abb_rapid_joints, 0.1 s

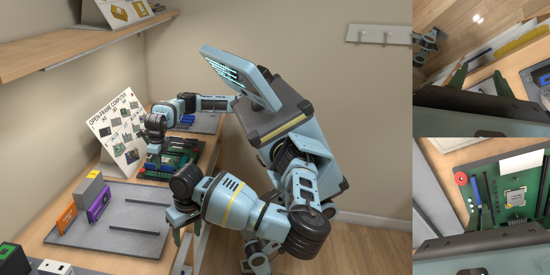R joints 122 15 -82 83 -92 97 -93, 552 -41 60, 1 0 -100, -34 -94 0, 5. L joints 143 74 -97 109 -81 99 -27, 459 411 112, 0 0 -100, 89 46 1, 58. Torso joints 317. Base. Camera 492 1002 786, -12 -86 -50, -99 13 2
T_ROB_R: MoveAbsJ [122.3,15.4,-82.4,83.3,-91.8,97.2,-92.7], vmax, fine, tool0;
T_ROB_R: g_MoveTo 5.2;
T_ROB_L: MoveAbsJ [142.6,73.8,-97.2,109.1,-81.3,99.0,-26.8], vmax, fine, tool0;
T_ROB_L: g_MoveTo 57.6;
Set_torso [316.6];
Set_base [0.0,0.0,0.0];

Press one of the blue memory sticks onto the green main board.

T_ROB_R: MoveAbsJ [122.5,15.4,-82.3,83.2,-91.7,97.3,-92.7], vmax, fine, tool0;
T_ROB_R: g_MoveTo 15.2;
Set_base [-0.1,-0.2,0.0];
